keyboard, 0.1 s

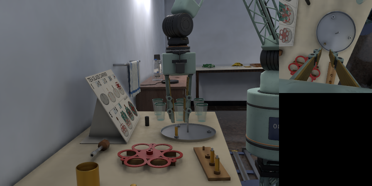R 142 254 998, 0 100 0, 100 0 -3, 36. Camera 358, -1 16 99, 100 4 0

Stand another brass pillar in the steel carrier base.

> d6 r3 s21
